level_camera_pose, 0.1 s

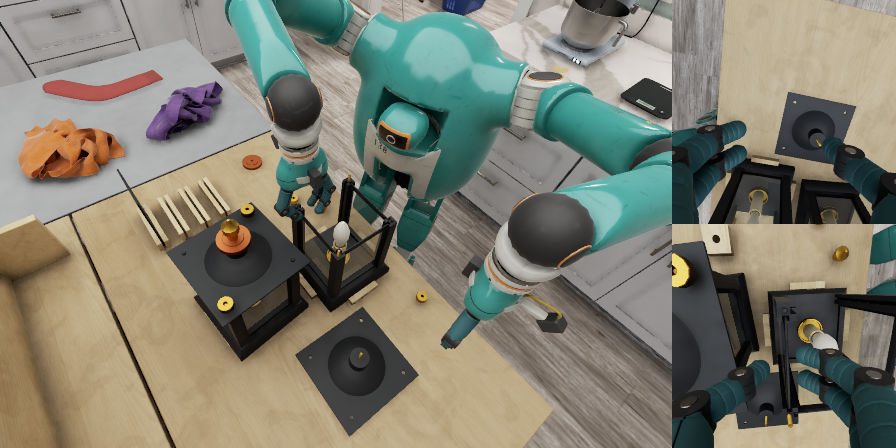R -20 522 420, 7 100 4, 78 -8 62, 22, tips 0 -21 145, 12 18 147, -12 19 147. L 225 503 202, 0 100 0, -69 0 -72, 64, tips 0 42 146, 12 -40 147, -12 -40 147. Base. Camera 770, 5 80 59, 100 -7 0
R495631355507600504578492562022t500500500i500500500m500500500 L556626301500600500431500428064t500500500i500500500m500500500 B500500500

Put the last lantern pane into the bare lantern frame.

R488629357506600504578493562026t500498500i500502500m500503500 L556626301500600500431500428065
